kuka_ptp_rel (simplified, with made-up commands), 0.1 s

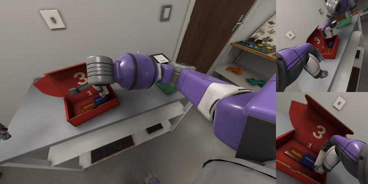R joints 93 33 -67 122 29 -96 71, 527 -55 117, 15 0 -99, 99 1 15, 60, tips 15 9 124, 21 83 126, 4 84 125, -12 83 122. L joints 37 63 14 129 92 -77 -13, 411 243 175, 11 -13 -99, -63 75 -17, 40, tips 15 -19 125, 21 -75 125, 4 -74 125, -12 -75 121. Torso joints 385. Base. Head -33 48. Camera 167 -43 442, 56 -36 -74, -54 -84 0

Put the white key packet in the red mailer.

R: PTP_REL {A1 0.79, A2 -3.83, A3 -2.14, A4 -2.00, A5 -1.77, A6 -0.60, A7 1.82}
R: GRIP(44.8)
L: GRIP(40.6)
